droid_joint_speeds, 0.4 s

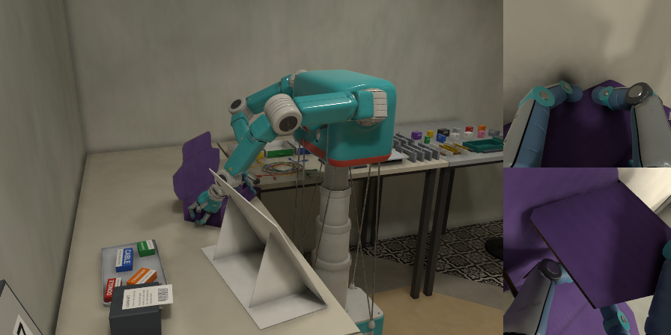R joints 52 45 -88 112 -4 -34 74, 432 -48 861, 54 64 -55, 35 42 84, 0, tips 0 -7 122, 98 0 107, 0 4 122, -88 0 113. L joints 94 24 -136 73 116 3 -123, 593 96 843, 44 -43 -79, 90 14 42, 18, tips 0 15 120, 16 0 123, 0 -16 125, -18 0 123. Torso joints 496. Base. Camera 837 1508 1538, -28 -90 -34, -95 31 -1

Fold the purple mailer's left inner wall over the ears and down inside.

[0.00, 0.00, 0.00, 0.00, 0.00, 0.00, 0.00, 1.00, 0.000, 0.000, 0.000, 0.000, 0.000, 0.000, 0.000, 0.000, 0.000, 0.000, 0.000, 0.000, 0.00, 0.00, 0.00, 0.00, -0.01, 0.00, 0.01, 0.86, 0.000, 0.000, 0.000, 0.000, 0.000, 0.000, 0.000, -0.018, 0.000, 0.000, 0.000, 0.000, 0.000, 0.000, 0.000, 0.000]
